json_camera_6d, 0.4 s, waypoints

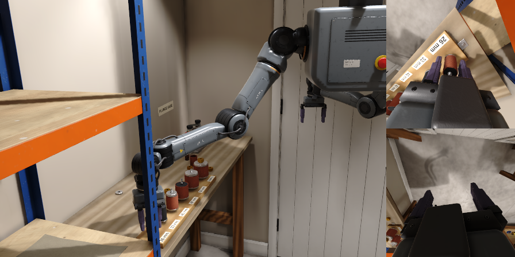R 621 -44 1844, 4 96 27, 99 -1 -11, 94. L -138 311 1151, 4 96 28, -96 11 -26, 44. Base. Camera 668, -4 -96 -27
{"right": {"position": [0.621, -0.044, 1.844], "rotation": [0.099, -0.277, 0.956, 0.994, -0.008, -0.105], "gripper": 0.094}, "left": {"position": [-0.138, 0.311, 1.151], "rotation": [0.282, 0.254, -0.925, -0.959, 0.112, -0.261], "gripper": 0.044}, "base": [0.000, 0.000, 0.000]}

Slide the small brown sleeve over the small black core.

{"right": {"position": [0.621, -0.044, 1.844], "rotation": [0.099, -0.277, 0.956, 0.994, -0.008, -0.105], "gripper": 0.094}, "left": {"position": [-0.139, 0.241, 1.137], "rotation": [0.199, 0.262, -0.944, -0.979, 0.087, -0.182], "gripper": 0.044}, "base": [0.000, 0.000, 0.000]}
